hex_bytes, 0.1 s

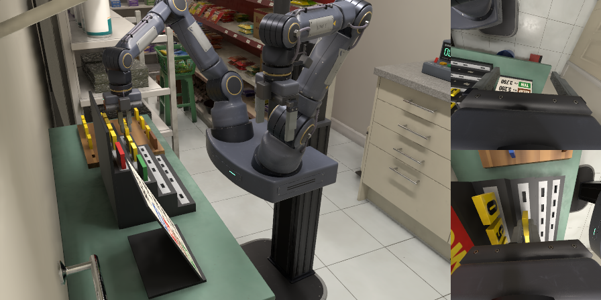R -317 534 1219, 0 100 0, 92 0 39, 11. L 117 393 911, 0 100 0, 49 0 -87, 110. Base. Camera 724, 0 45 89, 100 0 0

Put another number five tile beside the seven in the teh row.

80080083B800800800FFF800800800800800800000800800800
